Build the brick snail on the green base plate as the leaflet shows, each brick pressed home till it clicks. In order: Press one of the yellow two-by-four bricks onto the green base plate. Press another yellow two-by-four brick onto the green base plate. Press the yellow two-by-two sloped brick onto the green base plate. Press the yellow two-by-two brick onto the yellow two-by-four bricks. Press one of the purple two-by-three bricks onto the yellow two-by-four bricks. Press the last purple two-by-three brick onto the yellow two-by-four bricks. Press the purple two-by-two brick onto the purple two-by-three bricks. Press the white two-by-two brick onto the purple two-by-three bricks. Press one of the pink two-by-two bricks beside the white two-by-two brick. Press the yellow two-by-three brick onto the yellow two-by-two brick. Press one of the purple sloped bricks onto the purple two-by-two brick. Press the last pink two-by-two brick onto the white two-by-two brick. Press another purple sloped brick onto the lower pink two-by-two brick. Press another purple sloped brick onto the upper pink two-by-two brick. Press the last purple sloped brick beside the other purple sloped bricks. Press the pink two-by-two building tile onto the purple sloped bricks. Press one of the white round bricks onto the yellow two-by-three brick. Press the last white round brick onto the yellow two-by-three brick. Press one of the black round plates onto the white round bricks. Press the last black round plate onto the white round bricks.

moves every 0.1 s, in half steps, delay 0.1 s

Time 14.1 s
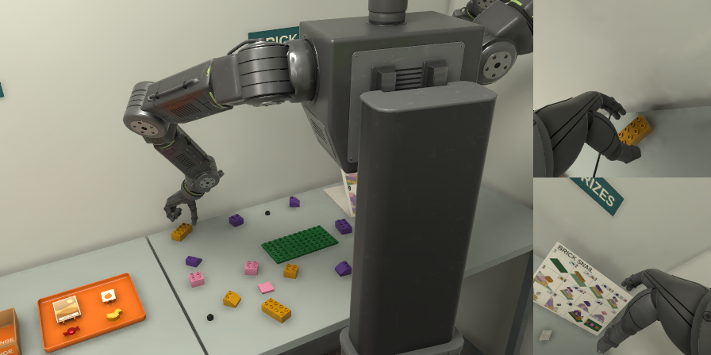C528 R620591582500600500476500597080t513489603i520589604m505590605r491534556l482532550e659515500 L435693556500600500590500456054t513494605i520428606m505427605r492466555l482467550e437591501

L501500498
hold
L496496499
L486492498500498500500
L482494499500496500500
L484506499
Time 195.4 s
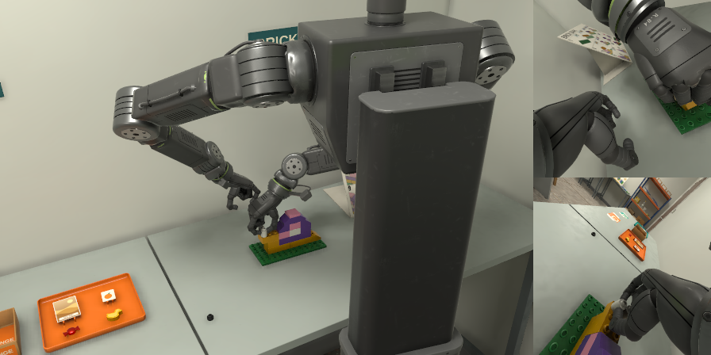C528 R492689529496600500409496459005t515525591i515548591m505538553r491536547l482535543e585624535 L479683555500600500418500443025t514486591i514434591m505463562r492466556l482467550e433591494

L502498499
hold
hold
R502498499
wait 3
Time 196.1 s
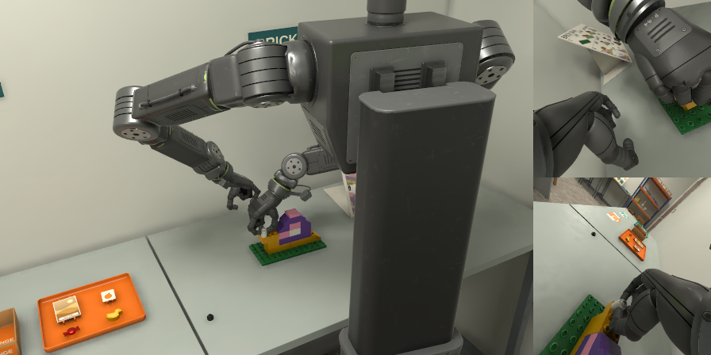C528 R492689529496600501409497459005t515525591i515548591m505538553r491536547l482535543e585624535 L479683555500600500418500443025t514486591i514434591m505463562r492466556l482467550e433591494

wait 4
Rt500505498i502493496
Rt500501499i500498499
Rt500499500i500501500
Rt500498500i499501500
Rt500497500i500502500
Rt500497500i500502500
Rt499494500i499509499m500500502r500500501l500500501
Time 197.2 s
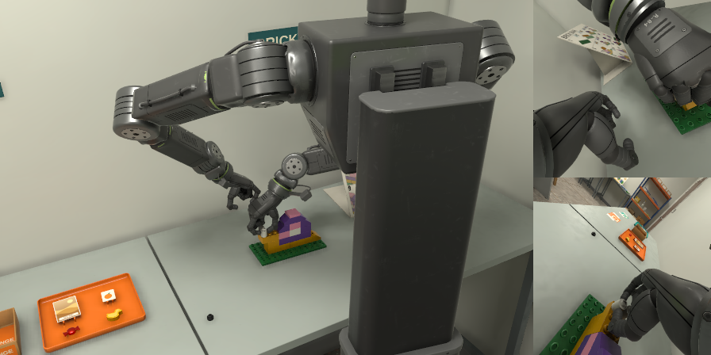C528 R492689529496600501409497459009t516522591i515551592m505538553r491536547l482535543e585624535 L479683555500600500418500443025t514486591i514434591m505463562r492466556l482467550e433590494

Rt498490501i498513500m500500505r500500503l501498502
Rt498490500i498514500m500498506r500499503l500498504
Rt499494500m500499506r500498505l500499503
Rt499498499m500500505r500500503l500500502
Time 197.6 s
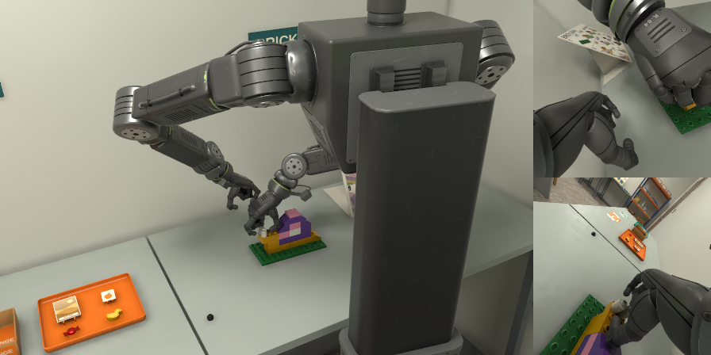C528 R492689529496600500409497459025t514512591i513564592m505536558r492535550l482533546e585624535 L479683555500600500418500443025t514486591i514434591m505463562r492466556l482467550e433590494

Rr500500503l500500501
Rr500500502l500500501
Rm500500501l500500501
R504494499r500500502l501500501
R504476499l501500501
